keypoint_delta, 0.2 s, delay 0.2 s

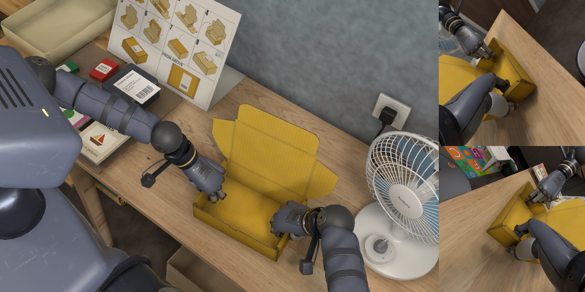R 176 1081 540, 19 97 17, -86 9 50, 5, tips 16 43 124, 23 63 125, 6 62 124, -10 44 55, -22 42 51. L -23 1084 659, 7 97 24, -82 -8 56, 5, tips 16 -39 124, 23 -59 124, 6 -58 123, -11 -44 55, -22 -42 51. Base. Camera 1116, 0 80 60, 100 -1 0

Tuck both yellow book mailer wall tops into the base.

R501504502508498486517500481t504538478i498482494m499484493r500499501l501500500 L504502501484498502476500509t505463480i498515494m499515493r500501501l501500501 B500500500
